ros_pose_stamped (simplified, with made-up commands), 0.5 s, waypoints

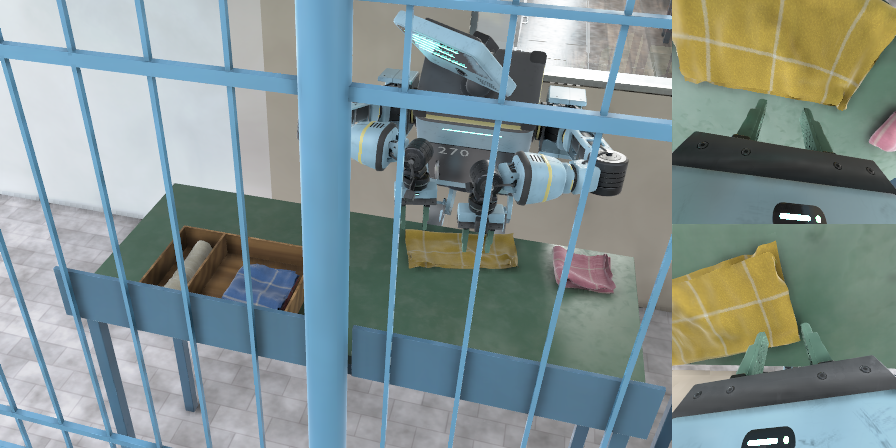R 458 -105 64, 6 4 -100, 22 -98 -2, 47. L 522 69 70, -1 0 -100, -21 98 0, 47. Base. Camera 2028 120 1170, -79 -22 -58, -27 96 0
right_pose: {position: {x: 0.4578, y: -0.1054, z: 0.0636}, orientation: {x: -0.993, y: -0.109, z: -0.032, w: 0.014}}
right_gripper: {position: 0.0470}
left_pose: {position: {x: 0.5221, y: 0.0687, z: 0.0697}, orientation: {x: 0.104, y: -0.995, z: 0.001, w: 0.003}}
left_gripper: {position: 0.0474}
base: {forward: 0.0000, left: 0.0000, turn_left: 0.000}

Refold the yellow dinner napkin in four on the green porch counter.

right_pose: {position: {x: 0.4410, y: -0.1057, z: 0.0468}, orientation: {x: -0.993, y: -0.112, z: -0.033, w: 0.017}}
left_pose: {position: {x: 0.5435, y: -0.0736, z: 0.0460}, orientation: {x: 0.113, y: -0.993, z: -0.013, w: 0.029}}
base: {forward: 0.0001, left: 0.0000, turn_left: 0.000}
